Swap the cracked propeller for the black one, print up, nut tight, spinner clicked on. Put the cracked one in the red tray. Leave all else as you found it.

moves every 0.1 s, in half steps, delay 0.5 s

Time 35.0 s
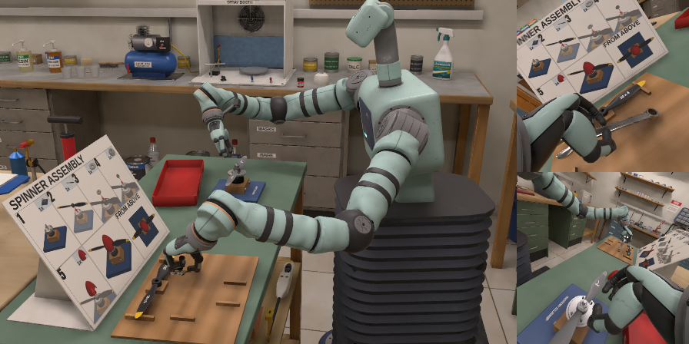C521 R477638644540591493484500401013t514522591i514557592m505537563e518620711 L458654509503597525599500486003t514474591i515452592m506463553e548633510

L503506497498500500500
L504512499492500502500
L502522500484500504500
L502530500480500503500
L502534501478500503500
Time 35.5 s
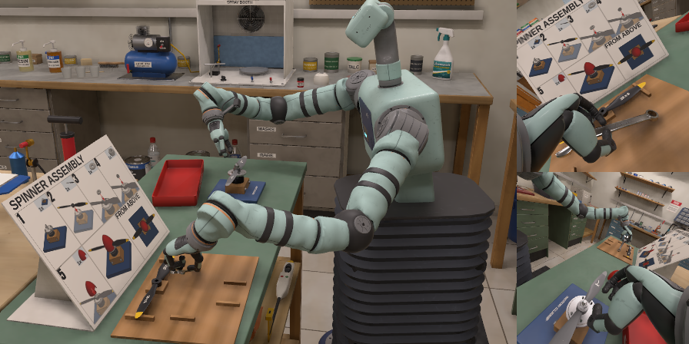C521 R477638644540591493484500401013t514522591i514557592m505537563e518620711 L458654509504597525599500486004t514474591i515452592m506463553e548633510

L504534501476500503500
L504528501482500502500
L504524499488500503500
L502520500e491512516
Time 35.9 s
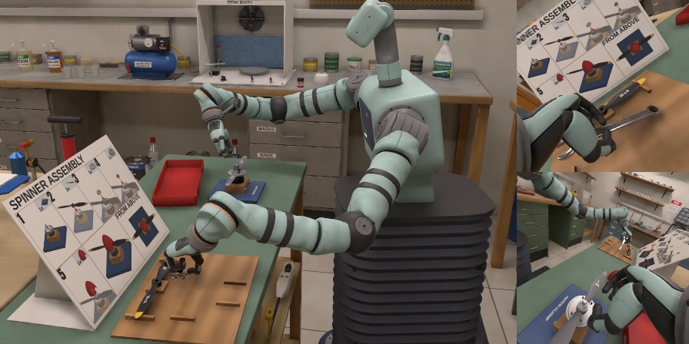C521 R477638644540591493484500401013t514522591i514557592m505537563e518620711 L458657509502599517599500486004t514474591i515452592m506463553e550635510

L502516500498500500500e487510515
L501510498
L503508497
hold
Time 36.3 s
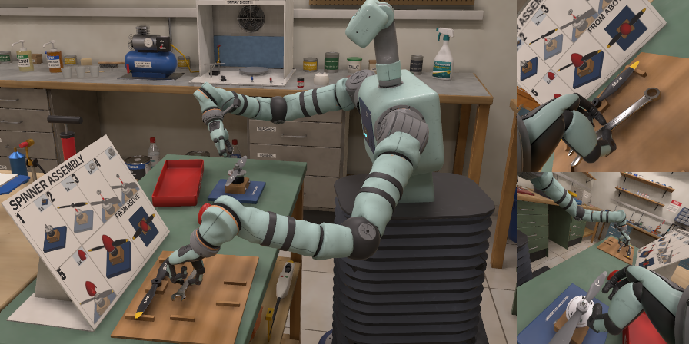C521 R477638644540591493484500401013t514522591i514557592m505537563e518620711 L458664509500600502599500486003t514474591i515452592m506463553e553639511

hold
Lt501495498i501505498
Lt500498499i500502499
Lt500501500i500499500
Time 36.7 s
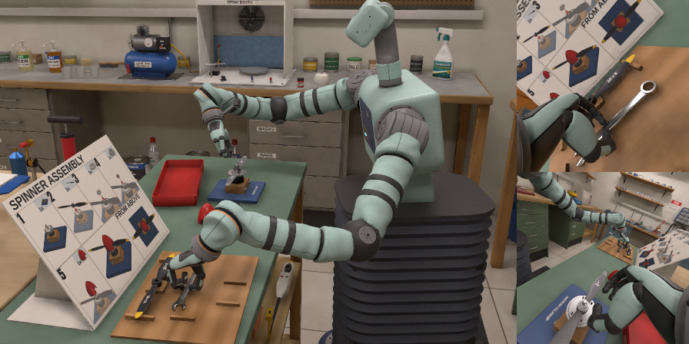C521 R477638644540591493484500401013t514522591i514557592m505537563e518620711 L458666509500600500599500486004t514474591i515452592m506463553e552640512

Lt500502500
Lt500503500i500498500
Lt500503500i500497500
Lt500505500i499492500m500500501
L502502500i499492500m500501505
Lt500501500m500500505
Lm500500505
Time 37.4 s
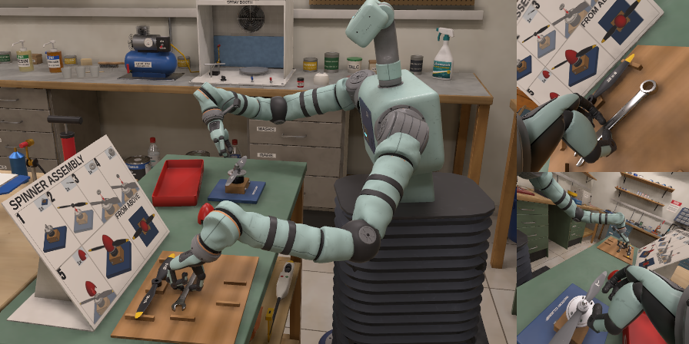C521 R477638644540591493484500401013t514522591i514557592m505537563e518620711 L458667509500600500599500486005t514475590i515451592m506463553e553640512

Lm499500505
hold
hold
L503502503m500500501
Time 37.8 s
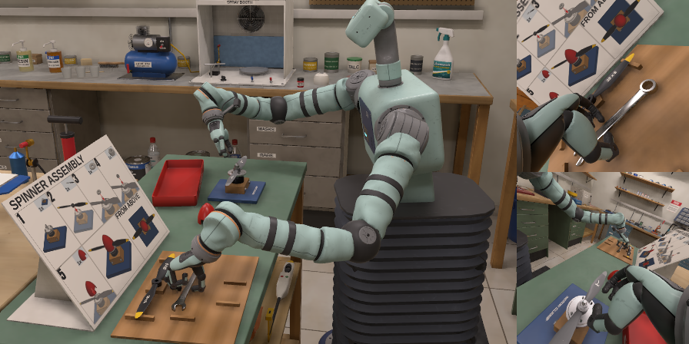C521 R477638644540591493484500401013t514522591i514557592m505537563e518620711 L458667509500600500599500486014t514480590i514444592m506463556e553640512

L504502507
hold
L504502501
hold
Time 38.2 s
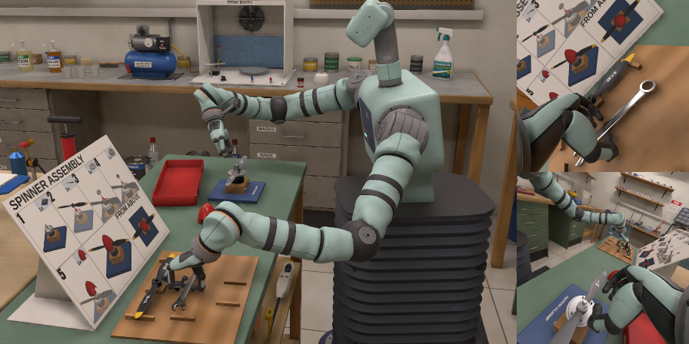C521 R477638644540591493484500401013t514522591i514557592m505537563e518620711 L458667509500600500599500486013t514479590i514442592m505463562e553640512

hold
L503502497500504500500t500497500i500503499
L504502499500508500500t501495500i501506499
L504502499
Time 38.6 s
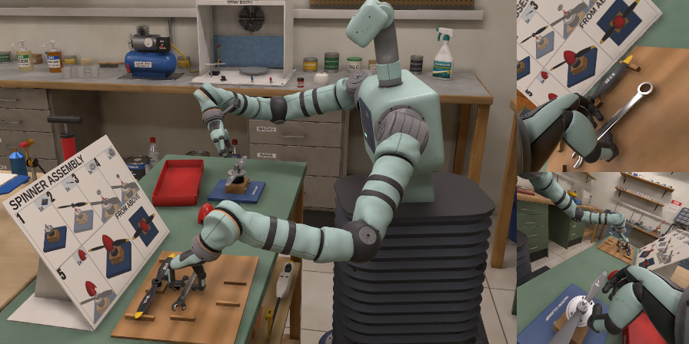C521 R477638644540591493484500401013t514522591i514557592m505537563e518620711 L458667510500600500599500486013t514479590i514442592m505463562e553641512

Li500505500
Li500504500
Lt500499500i501504500
Lt500498500i501505500
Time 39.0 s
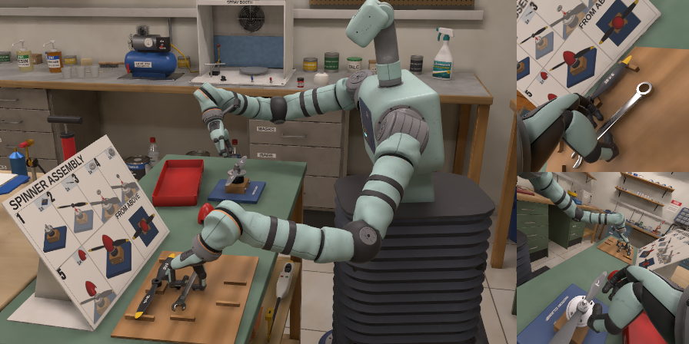C521 R477638644540591493484500401013t514522591i514557592m505537563e518620711 L459667510500600500599500484012t514478590i514443592m505464562e553640512

Lt500497500i500503500
Lt500500499i500501499
Lt500498498i500503498m500500499
Lm500500497
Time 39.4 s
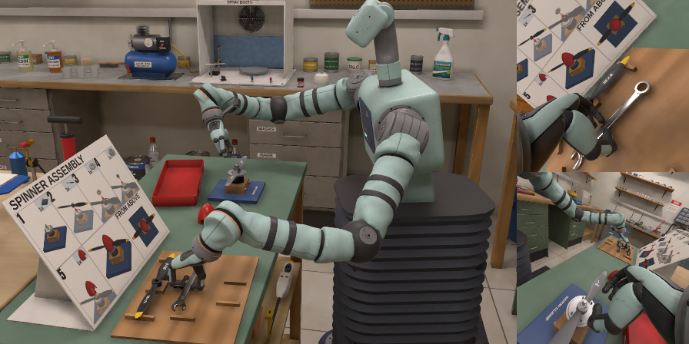C521 R477638644540591493484500401013t514522591i514557592m505537563e518620711 L459667510500600500598500483005t515474590i515449591m505464562e553640512

Lt500496499i500504499
Li501505498m500500497
L503500497t500495499m500500497
L503500497t500494498i501506497
L502496500t500493497i501507496m500500498
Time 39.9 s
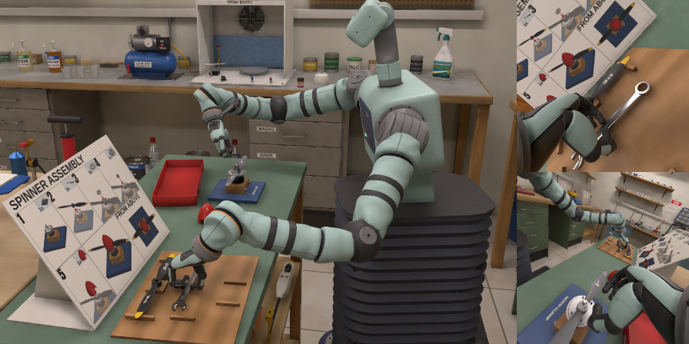C521 R477638644540591493484500401013t514522591i514557592m505537563e518620711 L459667510500600500598500483003t515474590i515451591m505463561e553640512

L502492500
L503488497t501491497i502508496m500500498
L503486497
L501486498t502490495i502509495m500500498
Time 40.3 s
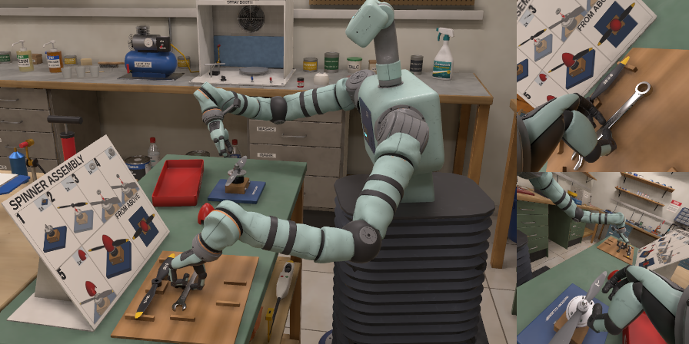C521 R477638644540591493484500401013t514522591i514557592m505537563e518620711 L459667510500600500599500483003t515473591i515451592m505463557e553640512

L502484500
L502488500
L503494497m500499499
L503498497
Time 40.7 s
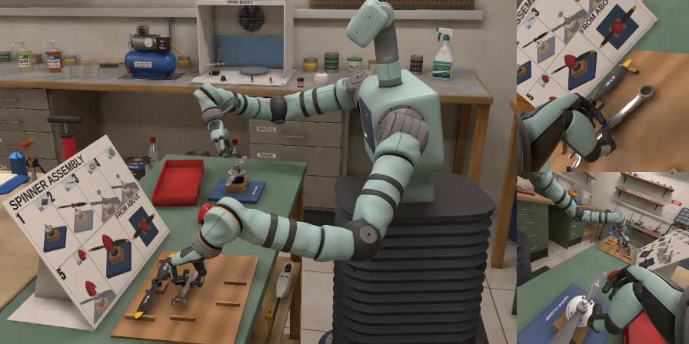C521 R477638644540591493484500401013t514522591i514557592m505537563e518620711 L459664510500600499598500483003t515473591i516452592m505463555e553639511

hold
hold
L502496501
L503492503
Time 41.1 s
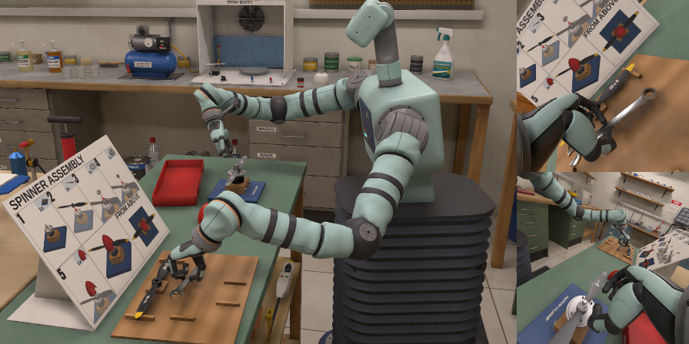C521 R477638644540591493484500401013t514522591i514557592m505537563e518620711 L459661510500600500599500483003t515473591i517452592m505463554e552638510

L504484509
L508478515502502500500
L511478522502506500500
L513480530502510500500
L518482541502516500500
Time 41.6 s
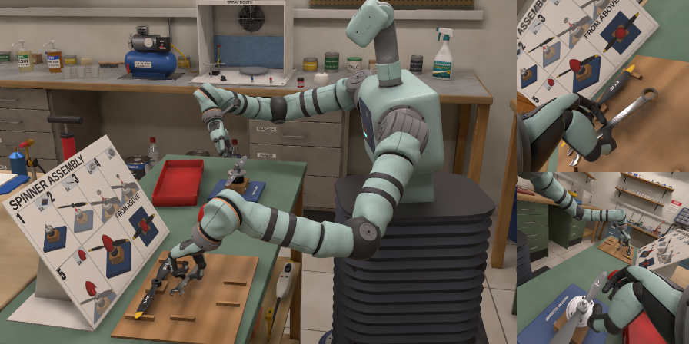C521 R477638644540591493484500401013t514522591i514557592m505537563e518620711 L459660511500600500599500483003t515473591i517452592m505462553e552638510

L520486549502520500500
L522488552501522498500
L523490554501524498500e486502509
L523490554501526498500e484504512
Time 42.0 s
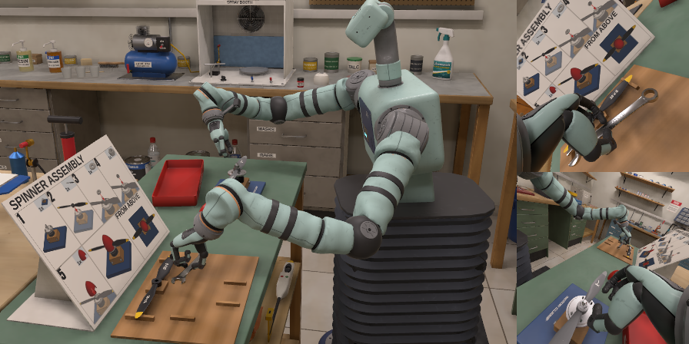C521 R477638644540591493484500401013t514522591i514557592m505537563e518620711 L461655516500600500598500479003t515473591i517452592m505462553e553636509

L523488554501526498500
L523488554501524498500
L523490554503524497500
L523490554503524497500
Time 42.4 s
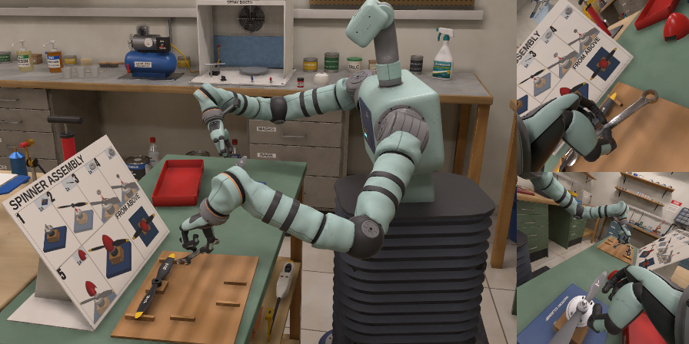C521 R477638644540591493484500401013t514522591i514557592m505537563e518620711 L465652528501600500593499463003t515473591i517452592m505462553e553636509

L523490554501524498500
L523492554502526500500
L523492554501526498500e472502521
L523492554501524498500
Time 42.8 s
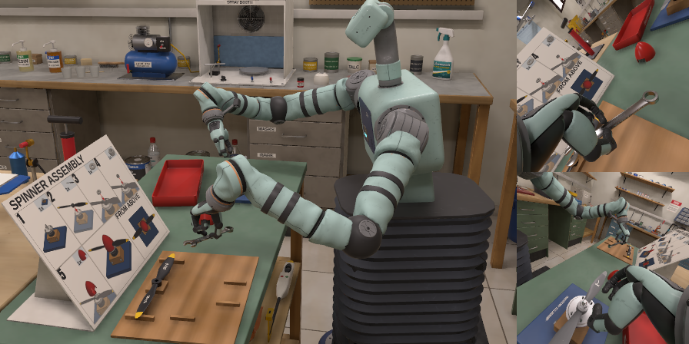C521 R477638644540591493484500401013t514522591i514557592m505537563e518620711 L469649541503600500584498446003t515473591i517452592m505462553e552636509

L523492554501524498500
L523492554501524498500
L523492554501524498500
L523492554501524498500
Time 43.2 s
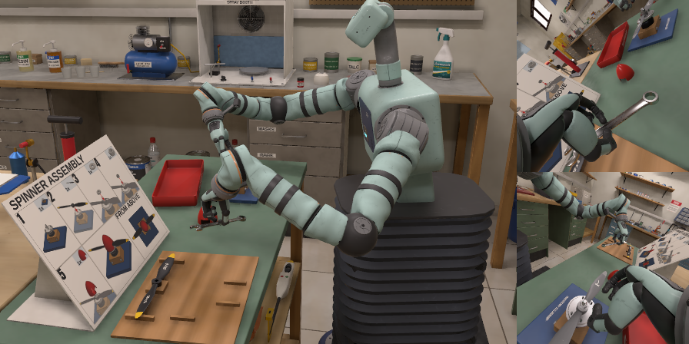C521 R477638644540591493484500401013t514522591i514557592m505537563e518620711 L474647553504600500572497431003t515473591i517452592m505462553e549635511

L521492555501524498500e464500529
L520494553501524498500e463502533
L523494554501524498500e464498531
L525494554500524498500e463496533
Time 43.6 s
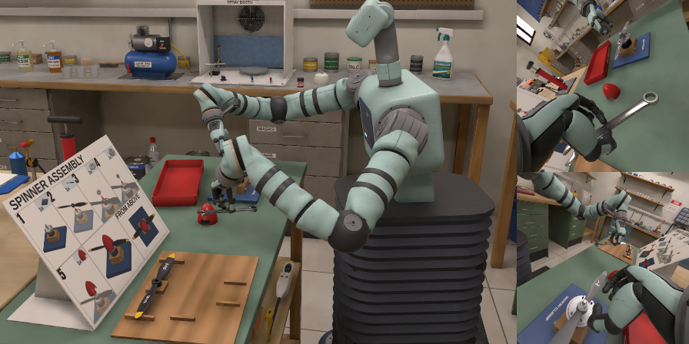C521 R477638644540591493484500401013t514522591i514557592m505537563e518620711 L479645566506600499558496419003t515473591i517452592m505462553e545634513

L523494554500524500500
L523494554502524500500
L523494554501524498500
L522492552500524498500
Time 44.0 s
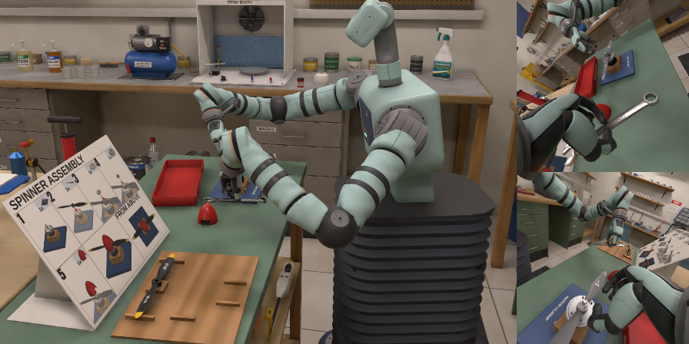C521 R477638644540591493484500401013t514522591i514557592m505537563e518620711 L483643578507600498542495409003t515473591i517452592m505462553e539634517

L523492554500524498500
L523494554501524498500e463498552
L522496552501524498500e466502555
L522496552500524498500
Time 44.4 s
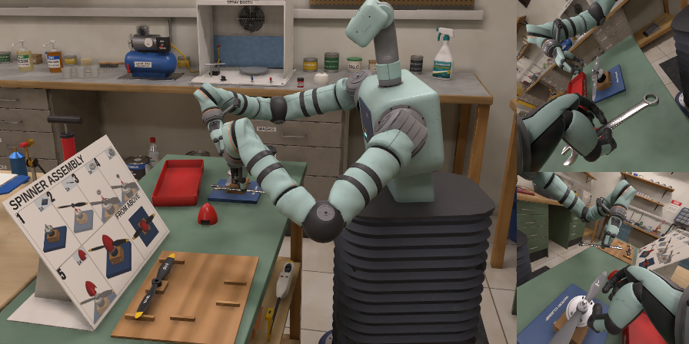C521 R477638644540591493484500401013t514522591i514557592m505537563e518620711 L488642591507600496524494403003t515473591i517452592m505462553e533633523

L523496554500524498500
L523498554500522500500
L523498554500524500500
L523498554500524498500t502490495m500500499
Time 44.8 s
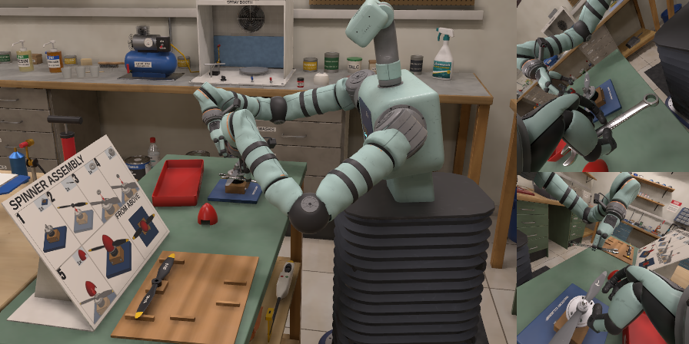C521 R477638644540591493484500401013t514522591i514557592m505537563e518620710 L492640604508599494506493400003t515473591i517452592m505462553e527632531

L523498554500524498500e476498565
L522498552500524500500
L522500550500522500500
L517504545500518500500
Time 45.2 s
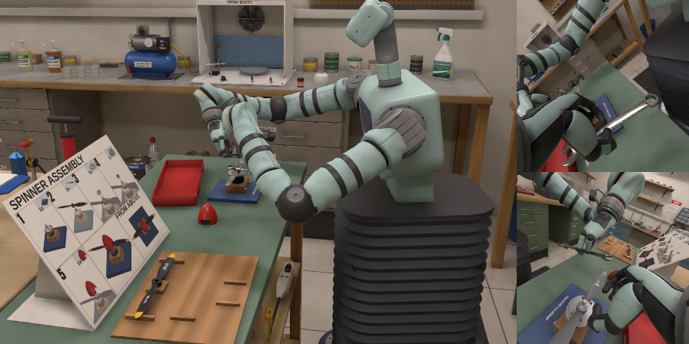C521 R477638644540591493484500401013t514522591i514557592m505537563e518620711 L497639616508599491487492401003t515473591i517452592m505462553e520629541

L509506537502514500500
L498510527
L492512518500502500500
L492510510
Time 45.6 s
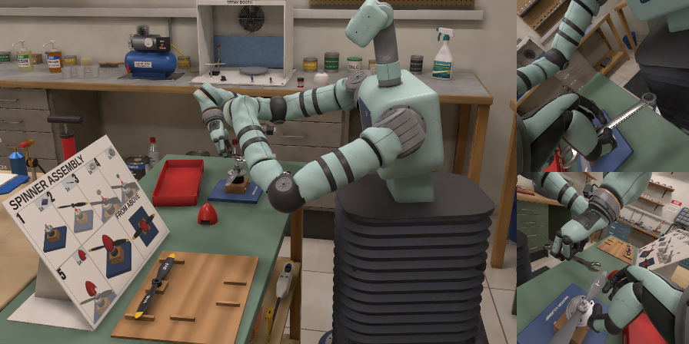C521 R477638644540591493484500401013t514522591i514557592m505537563e518620711 L501639629507599489469491405003t516473591i517452592m505462553e516628553

L495506503
hold
hold
hold
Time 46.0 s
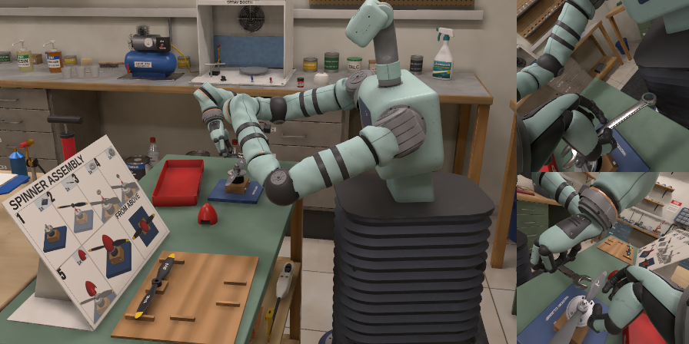C521 R477638644540591493484500401013t514522591i514557592m505537563e518620710 L501641636507599488463492408003t516473591i517452592m505462553e515628560

hold
hold
hold
hold
L501502498502502501500
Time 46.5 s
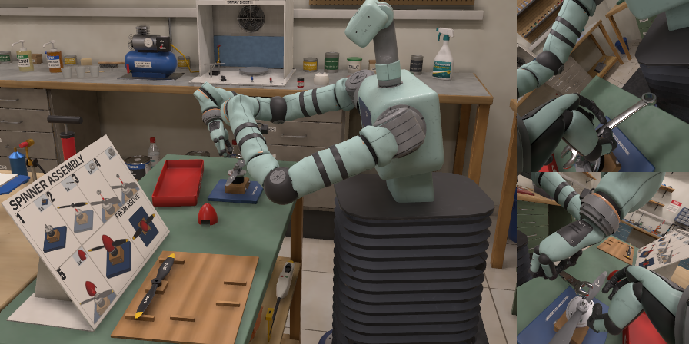C521 R477638644540591493484500401013t514522591i514557592m505537563e518620711 L500642637507599488463492408003t516473591i517452592m505462553e515628561

L500506498
L496512501502504500500
L496516501503506497500
L496516499504506499500
L496516499504506499500e505512523
L500514498
L501512498
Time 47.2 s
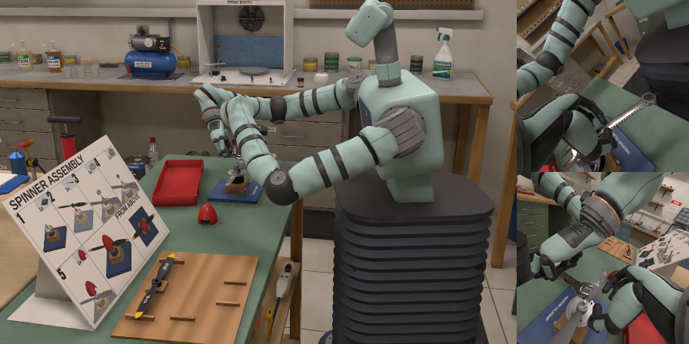C521 R477638644540591493484500401013t514522591i514557592m505537563e518620711 L499643637507599489461493408003t516473591i517452592m505462553e515629562

L503508497
L503506497
hold
hold
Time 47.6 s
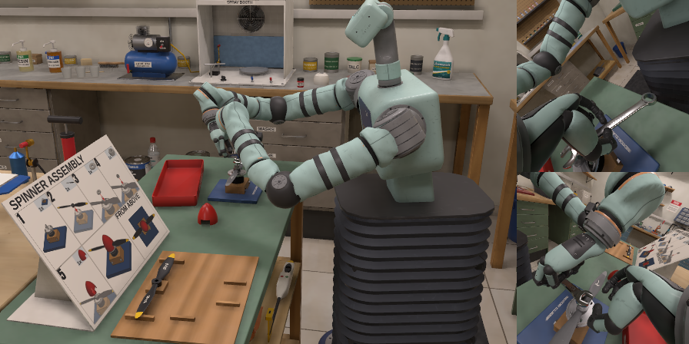C521 R477638644540591493484500401013t514522591i514557592m505537563e518620710 L497646637508599492457496410003t516473591i517452592m505462553e517632563

hold
hold
L501502498
L501506498500502500500
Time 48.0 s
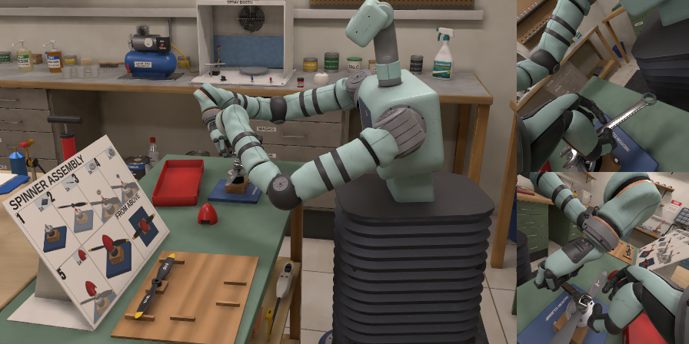C521 R477638644540591493484500401013t514522591i514557592m505537563e518620710 L498648637508599491457496410003t516473591i517452592m505462553e517633563

L504506499
L504506499
L503506497
L503506497
L503506497
hold
L501504498
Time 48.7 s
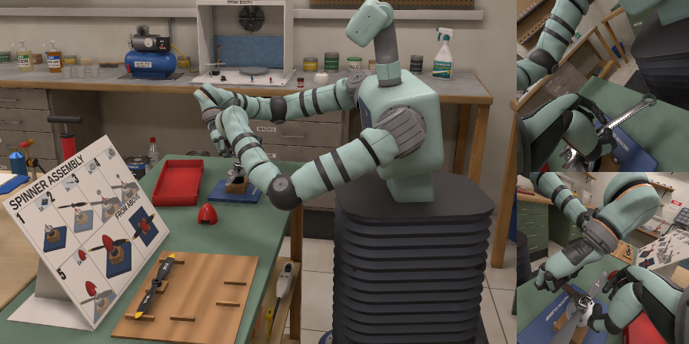C521 R477638644540591493484500401013t514522591i514557592m505537563e518620710 L497649638508599491456495410003t516473591i517452592m505462553e517634564

L501502498
hold
hold
hold
